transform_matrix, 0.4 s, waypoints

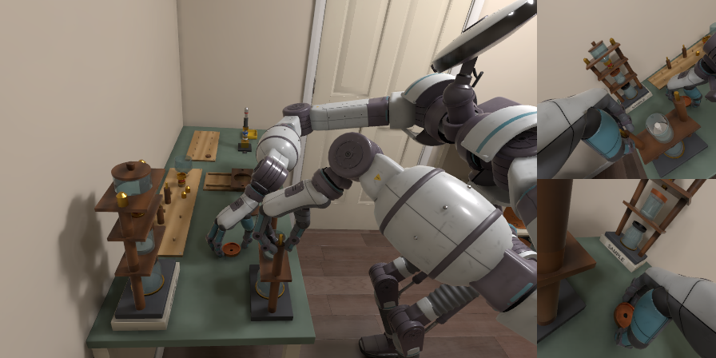R 751 85 15, 0 0 -100, 94 35 0, 58, tips 21 20 153, 33 98 155, 9 98 154. L 647 307 220, 0 1 -100, -100 7 0, 12, tips 22 -40 153, 34 -71 154, 9 -73 155. Base. Camera 745 845 679, -10 -87 -49, -99 7 8
right matrix: -0.345 0.938 -0.002 0.751 0.938 0.345 -0.005 0.085 -0.004 -0.003 -1.000 0.015; gripper: 0.058; thumb: 0.021 0.020 0.153; index: 0.033 0.098 0.155; middle: 0.009 0.098 0.154
left matrix: -0.065 -0.998 0.000 0.647 -0.998 0.065 0.008 0.307 -0.008 0.000 -1.000 0.220; gripper: 0.012; thumb: 0.022 -0.040 0.153; index: 0.034 -0.071 0.154; middle: 0.009 -0.073 0.155
base: 0.000 0.000 0.000

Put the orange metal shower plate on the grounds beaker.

right matrix: -0.345 0.939 -0.001 0.752 0.939 0.345 -0.004 0.084 -0.004 -0.003 -1.000 0.014; gripper: 0.045; thumb: 0.021 0.025 0.153; index: 0.033 0.091 0.155; middle: 0.009 0.090 0.154
left matrix: -0.065 -0.998 0.001 0.647 -0.998 0.065 0.008 0.308 -0.008 0.000 -1.000 0.213; gripper: 0.000; thumb: 0.023 -0.051 0.150; index: 0.033 -0.066 0.153; middle: 0.009 -0.066 0.152
